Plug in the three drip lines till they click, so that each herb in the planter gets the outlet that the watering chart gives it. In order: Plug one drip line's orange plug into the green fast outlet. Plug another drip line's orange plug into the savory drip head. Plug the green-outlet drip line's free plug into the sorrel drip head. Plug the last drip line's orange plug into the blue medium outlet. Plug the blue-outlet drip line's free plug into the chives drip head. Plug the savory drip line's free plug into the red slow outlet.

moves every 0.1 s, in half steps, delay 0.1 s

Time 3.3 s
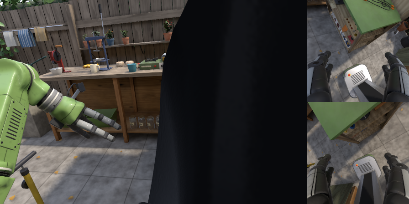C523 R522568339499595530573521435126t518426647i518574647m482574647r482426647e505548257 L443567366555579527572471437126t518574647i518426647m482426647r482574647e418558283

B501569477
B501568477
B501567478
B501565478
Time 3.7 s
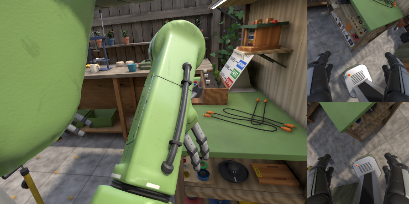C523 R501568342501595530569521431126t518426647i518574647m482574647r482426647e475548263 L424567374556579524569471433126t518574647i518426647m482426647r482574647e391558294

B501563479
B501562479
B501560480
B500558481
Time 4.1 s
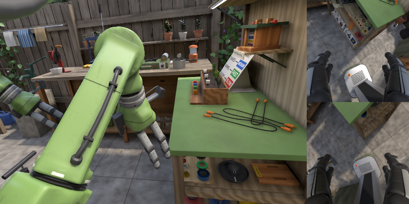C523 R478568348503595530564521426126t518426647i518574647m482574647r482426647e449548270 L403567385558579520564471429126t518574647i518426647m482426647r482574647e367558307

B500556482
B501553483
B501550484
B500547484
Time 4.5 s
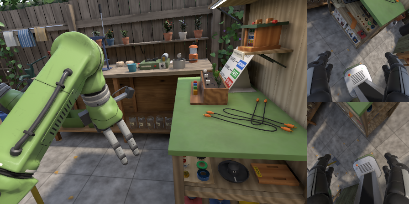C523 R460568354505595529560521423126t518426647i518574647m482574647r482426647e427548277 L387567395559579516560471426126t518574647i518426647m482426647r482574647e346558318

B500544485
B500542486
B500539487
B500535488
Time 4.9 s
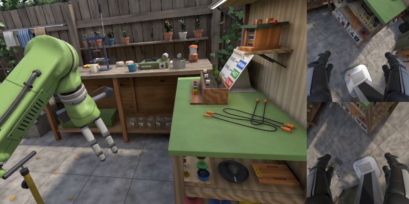C523 R446568358506595529557521420126t518426647i518574647m482574647r482426647e410548283 L376567402560579514557471423126t518574647i518426647m482426647r482574647e331558328

B500531490
B500528491
B500524492
B500520493
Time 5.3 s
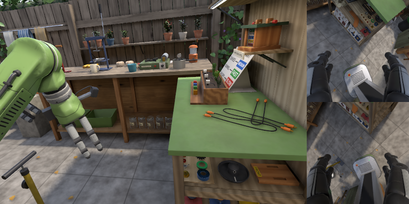C523 R438568362507595529555521419126t518426647i518574647m482574647r482426647e398548288 L369567407560579513555471422126t518574647i518426647m482426647r482574647e321558335

B500517495
B500513496
B500509497
B500505498
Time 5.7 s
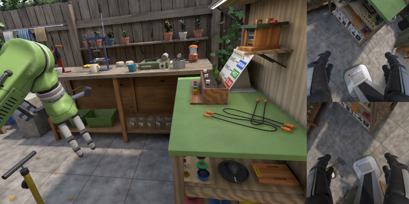C523 R434568363507595529554521418126t518426647i518574647m482574647r482426647e393548290 L365567410560579512554471421126t518574647i518426647m482426647r482574647e316558338

B501502499
B504501499
B509502499
B514504498
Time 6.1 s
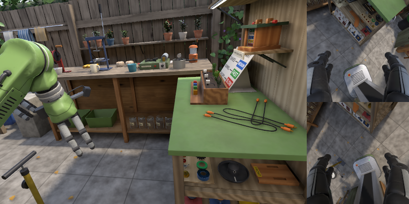C523 R434568364507595529554521418126t518426647i518574647m482574647r482426647e393548292 L365567411560579512554471421126t518574647i518426647m482426647r482574647e316558340

B519506497
B525507496
B530508495
B534509494
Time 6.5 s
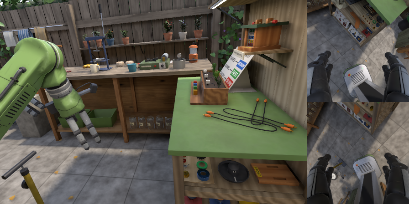C523 R438568374507595529553521418126t518426647i518574647m482574647r482426647e395548302 L369567421560579511553471420126t518574647i518426647m482426647r482574647e319558351

B539511493
B543512493
B547513492
B550514491
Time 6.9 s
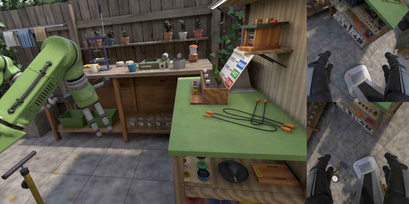C523 R444568390508595529551521417126t518426647i518574647m482574647r482426647e400548319 L377567439560579510551471419126t518574647i518426647m482426647r482574647e325558370

B554515491
B557516490
B559516490
B562516490
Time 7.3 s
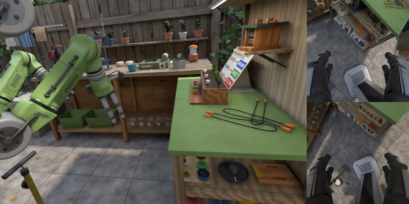C523 R453568412509595529548521415126t518426647i518574647m482574647r482426647e407548342 L387567463561579508549471418126t518574647i518426647m482426647r482574647e334558395

B564517489
B566518489
B566518489
B567518489
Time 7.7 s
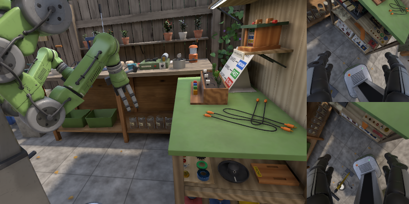C523 R465568436510595528546521414126t518426647i518574647m482574647r482426647e416548368 L400567490561579506546471416126t518574647i518426647m482426647r482574647e345558423

B568519488
B568519488
B566518489
B565518489
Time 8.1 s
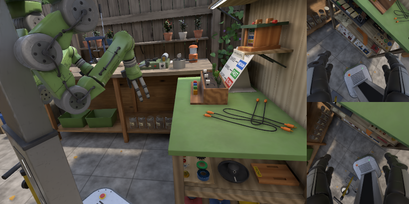C523 R479568465511596528542521412126t518426647i518574647m482574647r482426647e426548395 L417567520561579503543471414126t518574647i518426647m482426647r482574647e357558452

B564517489
B563517489
B560516490
B557516490
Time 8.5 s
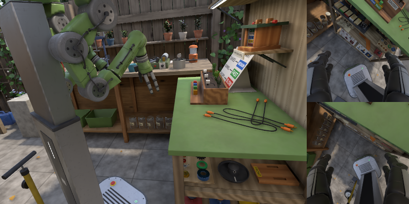C523 R491568487512596527539521410126t518426647i518574647m482574647r482426647e437547419 L431568545561579501540471413126t518574647i518426647m482426647r482574647e369558479

B554515491
B551514491
B547513492
B544512493
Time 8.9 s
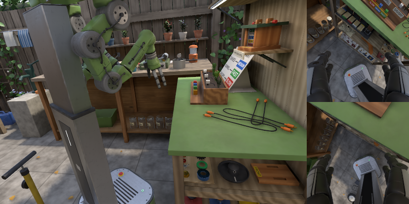C523 R501568505512596527537521409126t518426647i518574647m482574647r482426647e446547439 L443568564561579500538471412126t518574647i518426647m482426647r482574647e379558501

B540511494
B535510494
B530508495
B525507496
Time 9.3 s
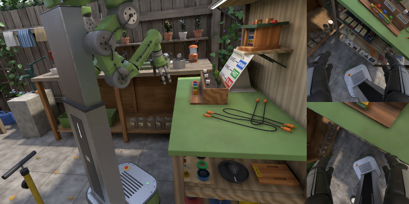C523 R508568516513596527536521409126t518426647i518574647m482574647r482426647e452547453 L450568576561579499536471412126t518574647i518426647m482426647r482574647e387558516

B520506496
B514504497
B509502498
B505501500
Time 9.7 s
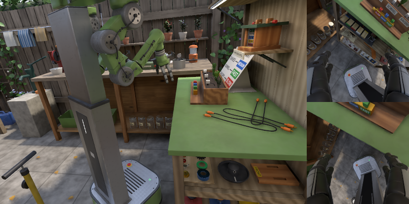C523 R512568521513596527535521409126t518426647i518574647m482574647r482426647e455547459 L454568582561579498536471411126t518574647i518426647m482426647r482574647e391558522

hold
hold
E499500
E486497
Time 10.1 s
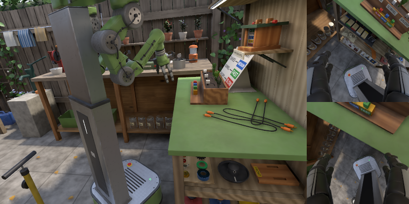C523 R512568521513595527535521409126t518426647i518574647m482574647r482426647e455547459 L454567582561579499536471411126t518574647i518426647m482426647r482574647e391558523

E459493
E425486
E397482
E384479
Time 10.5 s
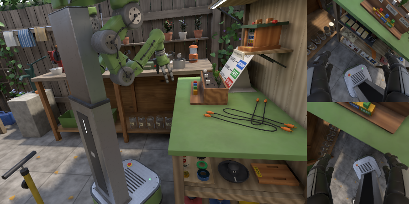C523 R512568521513595527535521409126t518426647i518574647m482574647r482426647e455548459 L454567582561579499536471411126t518574647i518426647m482426647r482574647e391558523

E392481
E417485
hold
hold
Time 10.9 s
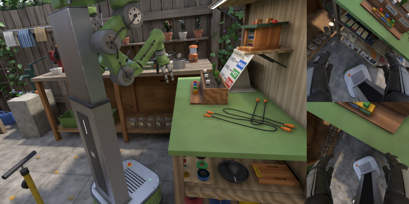C523 R512568521513595527535521409126t518426647i518574647m482574647r482426647e455548459 L454567582561579499536471411126t518574647i518426647m482426647r482574647e391558522

hold
hold
hold
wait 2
R515510527t500504500i500496500m500496500r500504500
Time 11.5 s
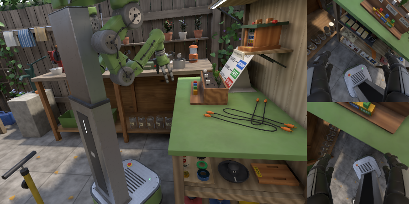C523 R512568521513595527535521409126t518426647i518574647m482574647r482426647e455548459 L454567582561579499536471411126t518574647i518426647m482426647r482574647e391558522

R535520552498504498500t500510500i500490500m500490500r500510500
R565526545497512493500t500511500i500489500m500489500r500511500
R590526520496518489500t500510500i500489500m500489500r500511500
R596520480494522487500t500507500i500489500m500489500r500511500
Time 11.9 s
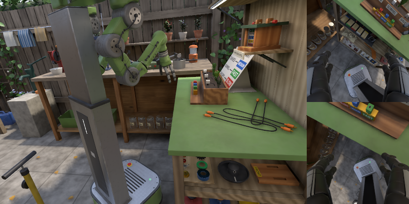C523 R522573529517596524531518407109t518437647i518563647m482563647r482437647e465551468 L454567582561579499536471411126t518574647i518426647m482426647r482574647e391558522

R590512444494524487500t500505500i500489500m500489500r500511500
R581508420495524485500t500505500i500489500m500489500r500511500
R574506411493524484500t500506500i500489500m500489500r500511500
R571506406493524484500t500508500i500489500m500489500r500511500
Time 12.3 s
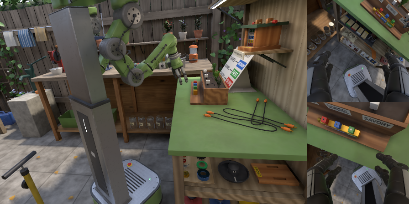C523 R543576514531594515514511402085t518446647i518547647m482547647r482452647e466553470 L454567582561579499536471411126t518574647i518426647m482426647r482574647e391558522

R569506407493524484500t500508500i500489500m500489500r500511500e500518508 Le500498500
R565508405493524484500t500509500i500489500m500489500r500511500e504520509
R566510403491524486500t500509500i500488500m500488500r500512500e509516508 Le500500502
R564510402491524486500t500509500i500488500m500488500r500512500
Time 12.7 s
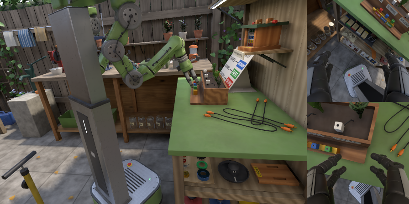C523 R556577497540591506500507400064t518456647i518536647m482536647r482464647e467556472 L454567582561579499536471411126t518574647i518426647m482426647r482574647e391559523

R562512402492524486500t500510500i500487500m500487500r500513500
R560516402492522486500t500512499i500494499m500494499r500506499
R560518402492522486500t500512499i500494499m500494499r500506499
R559522404492522486500t500512500
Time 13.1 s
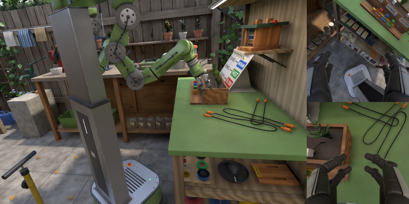C523 R570581476548587495484503401038t518469647i518524647m482524647r482476647e471559473 L454567582561579499536471411126t518574647i518426647m482426647r482574647e391558522

R559524404492520486500t500503499i500493498m500493498r500507498
R561530406492520488500t500512496i500478492m500478492r500522492
R561534408494518489500t500503500i500500501m500500501r500500501
R555538417496514491500t500510498i500491497m500491497r500509497
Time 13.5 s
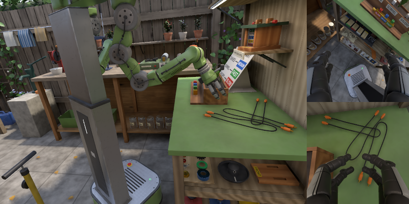C523 R584587456554583484470501405012t518482644i518510643m482510643r482490642e479560472 L454567582561579499536471411126t518574647i518426647m482426647r482574647e391558522

R549540428496512491500t500497502i500511504m500511504r500489504
R539534444
R528526461i500509503m500509503r500491503
R512514478
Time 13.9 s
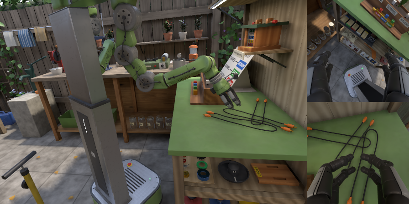C523 R595595441556580479464500407023t518480646i518519646m482519646r482481646e486561470 L455567582561579499536471411126t518574647i518426647m482426647r482574647e391558522

hold
R498498500
hold
hold
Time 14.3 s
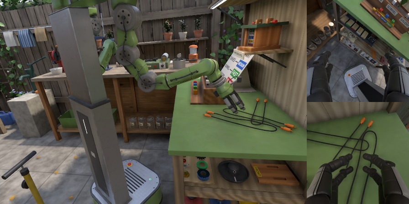C523 R595596440556580478464500407024t518480646i518520647m482520647r482480647e486561470 L454567582561579499536471411126t518574647i518426647m482426647r482574647e391558522

hold
hold
R496498499
hold
hold
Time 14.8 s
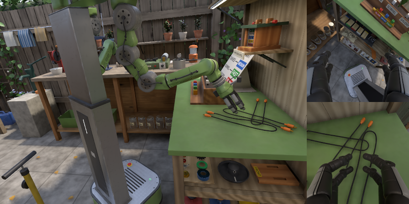C523 R595596440556580478464500407024t518480646i518520647m482520647r482480647e486561470 L455567582561579499536471411126t518574647i518426647m482426647r482574647e391558522

hold
R477500522504500511500 L512490533498502502500
R455500544508500522500 L529480569493504505500
R447494555514502535500 L540474597491506506500
R444490558518502546500e520490500 L544470610491506506500e553454624
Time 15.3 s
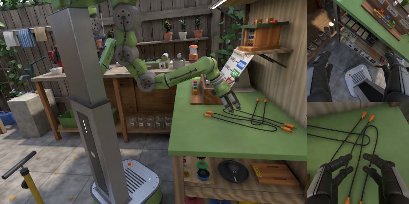C523 R587596447544588483463500407024t518480646i518520647m482520647r482480647e486560471 L460564594558581493534468412126t518574647i518426647m482426647r482574647e398556540

R446492559521500551500e527494499 L547468615495502505500e551446616
R451500552519500550500 L546470611
R467516534515502540500 L541474604502496498500
R480528521512502525500 L537478595505494495500
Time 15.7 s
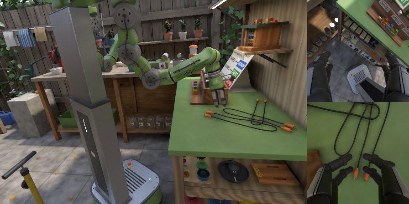C523 R577596457516598493463499407024t518480646i518520647m482520647r482480647e495557470 L469559615556582490534466412126t518574647i518426647m482426647r482574647e408546564

R488522508 L528484577507492493500
L518488556
R496498499 L506492530505496497500
Re502484502
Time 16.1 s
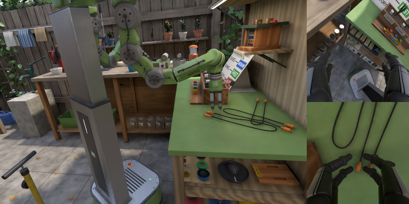C523 R575600459509600496463500407024t518480646i518520647m482520647r482480647e496556470 L475556630559581493536467413126t518574647i518426647m482426647r482574647e412544573

hold
L498500498
R498500500
R494508501500500502500
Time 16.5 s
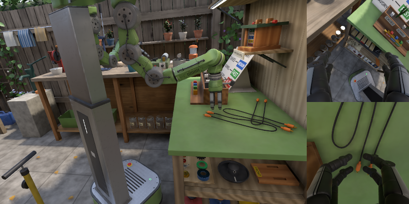C523 R575600459509600496463500407024t518480646i518520647m482520647r482480647e496556470 L475556631559580495536468413126t518574647i518426647m482426647r482574647e412545573

R487516502
R483524503
R483528503
R488528500
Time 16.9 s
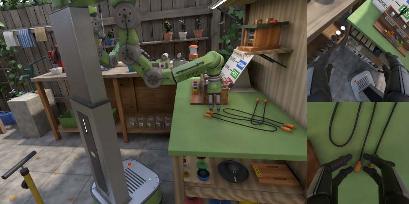C523 R573604460507600496463499407024t518480646i518520647m482520647r482480647e493557471 L475556631559580495536468413126t518574647i518426647m482426647r482574647e412545573

R494524499502500500500
R498516500
R498512500
hold
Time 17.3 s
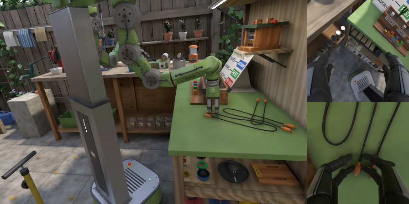C523 R572609460507600497462500407024t518480646i518520647m482520647r482480646e492558471 L475556631559580495536468413126t518574647i518426647m482426647r482574647e412545573

hold
Rr500499500
hold
Rt500502500i500497500m500498500r500502500
R498506500t500504500i500495500m500496500r500504500
R498508500t500504500i500495500
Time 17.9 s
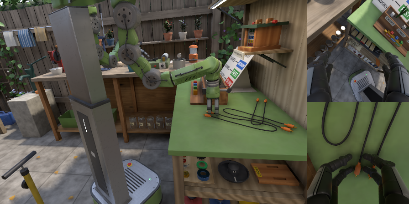C523 R572609460507600497462500407022t518481646i518519647m482520646r482480646e492558471 L475556631559580495536468413126t518574647i518426647m482426647r482574647e412545573

Rt500504500i500495500m500496500r500504500
Rt500504501i500495500m500496501r500504501
Rt500504501i500495500
Rt500505500i500494500m500496500r500504500
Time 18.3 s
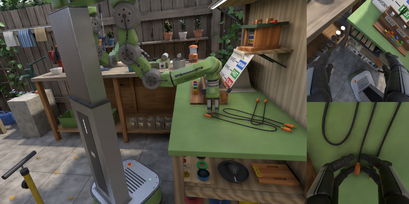C523 R572609460507600497462500407009t518487647i518512647m482517647r482483647e492558471 L475556631559580495536468413126t518574647i518426647m482426647r482574647e412545573

Rt500506500i500494500m500494500r500506500
Rt500506500i500494500
R496510497t500506500i500494500m500495500r500505500
R496510497t500507499i500493499m500500499r500500499
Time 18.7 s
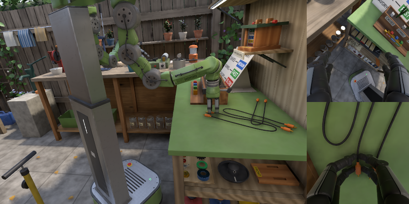C523 R572609460507600497462500407001t518492648i518508648m482515647r482486647e492558471 L475556631559580495536468413126t518574647i518426647m482426647r482574647e412545573

Rt500508499i500492499
Rt500515492i500479489m500481492r500519492 L500498498
Rt500526484i500464476m500466482r500534482
Rt500534475i500454462m500456470r500544470
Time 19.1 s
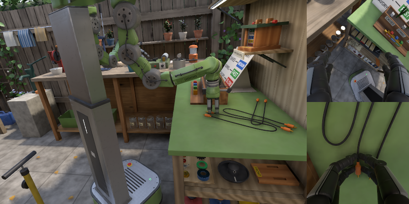C523 R572609460507600497462500407000t519495647i518506648m482512645r482488646e492558471 L475556631559580495536468413126t518574647i518426647m482426647r482574647e412545573

Rt500532477i500455463m500457471r500543471
Rt500531478i500456464
hold
R496506499
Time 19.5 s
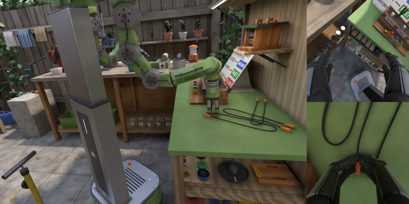C523 R572609460507600497462500407000t519497646i518506647m482512645r482488645e492558471 L475556631559580495536468413126t518574647i518426647m482426647r482574647e412545573

R497484504498498498500
R500454510497498493500
R503418525495498485500
R506396542492498478500
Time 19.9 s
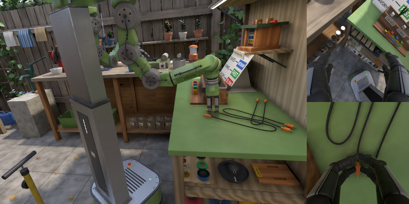C523 R573603462511599496463500407000t519497646i518506648m482512646r482488646e490557472 L475556631559580495536468413126t518574647i518426647m482426647r482574647e412545573

R506392554490496478500
R509394561490496478500
R513400570490496476500m500458471
R514406576490496476500
